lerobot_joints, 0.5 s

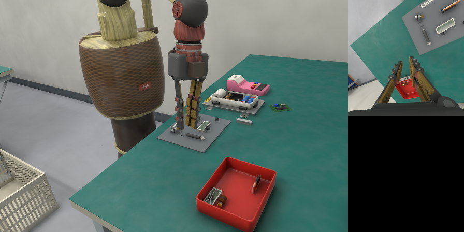R joints 8 22 49 65 -15 40 9, 674 -135 124, 6 -18 -98, 10 98 -17, 22. Torso joints 294. Base. Camera 1178 -499 482, -74 48 -48, 58 81 -9
{"j1.pos": 7.9, "j2.pos": 21.8, "j3.pos": 49.1, "j4.pos": 64.6, "j5.pos": -15.0, "j6.pos": 40.2, "j7.pos": 8.8, "grip.pos": 16, "t1.pos": 293.8, "forward.pos": 0.0, "left.pos": 0.0, "turn_left.pos": 0.0}

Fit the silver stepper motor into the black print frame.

{"j1.pos": 9.4, "j2.pos": 14.3, "j3.pos": 54.0, "j4.pos": 71.7, "j5.pos": -8.3, "j6.pos": 37.7, "j7.pos": 42.6, "grip.pos": 16, "t1.pos": 293.8, "forward.pos": 0.1, "left.pos": 0.0, "turn_left.pos": 0.0}
